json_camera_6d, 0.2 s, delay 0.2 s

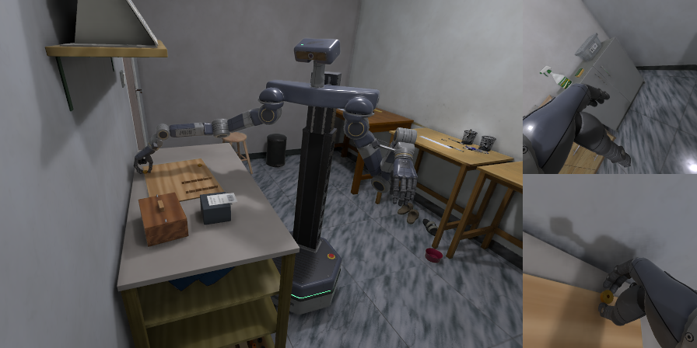R -616 -17 1495, -3 90 44, -99 4 -14, 25, tips 15 26 124, 24 67 125, 6 65 125, -10 40 66, -21 39 60. L 484 81 1028, -9 96 25, 28 -22 94, 96, tips 15 12 123, 21 -106 124, 4 -106 125, -13 -107 122, -28 -104 102. Base. Camera 680, 3 -90 -44
{"right": {"position": [-0.616, -0.017, 1.495], "rotation": [0.146, 0.441, -0.886, -0.989, 0.036, -0.145], "gripper": 0.025, "thumb": [0.015, 0.026, 0.124], "index": [0.024, 0.067, 0.125], "middle": [0.006, 0.065, 0.125], "ring": [-0.010, 0.040, 0.066], "little": [-0.021, 0.039, 0.060]}, "left": {"position": [0.484, 0.081, 1.028], "rotation": [-0.957, -0.152, 0.249, 0.278, -0.220, 0.935], "gripper": 0.096, "thumb": [0.015, 0.012, 0.123], "index": [0.021, -0.106, 0.124], "middle": [0.004, -0.106, 0.125], "ring": [-0.013, -0.107, 0.122], "little": [-0.028, -0.104, 0.102]}, "base": [0.000, 0.000, 0.000]}

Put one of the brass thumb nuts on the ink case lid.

{"right": {"position": [-0.616, -0.018, 1.495], "rotation": [0.146, 0.441, -0.886, -0.989, 0.036, -0.144], "gripper": 0.019, "thumb": [0.015, 0.028, 0.124], "index": [0.024, 0.060, 0.125], "middle": [0.007, 0.063, 0.125], "ring": [-0.010, 0.040, 0.065], "little": [-0.021, 0.039, 0.060]}, "left": {"position": [0.484, 0.081, 1.028], "rotation": [-0.957, -0.152, 0.249, 0.278, -0.220, 0.935], "gripper": 0.096, "thumb": [0.015, 0.012, 0.123], "index": [0.021, -0.106, 0.124], "middle": [0.004, -0.106, 0.125], "ring": [-0.013, -0.107, 0.122], "little": [-0.028, -0.104, 0.102]}, "base": [0.000, 0.000, 0.000]}
